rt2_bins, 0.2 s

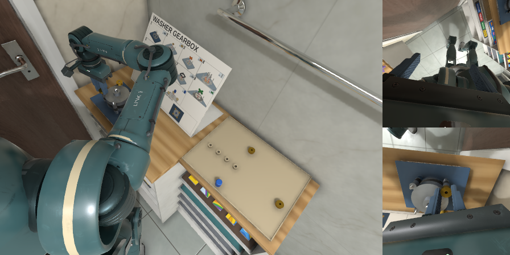R 522 -54 90, -1 0 -100, 48 88 0, 23. L 240 243 454, 0 0 -100, 0 -100 0, 110. Base. Camera -56 -344 679, 57 -7 -82, -2 -100 8

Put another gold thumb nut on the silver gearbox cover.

0 128 128 129 127 128 49 225 128 128 128 128 128 128 0 128 128 128
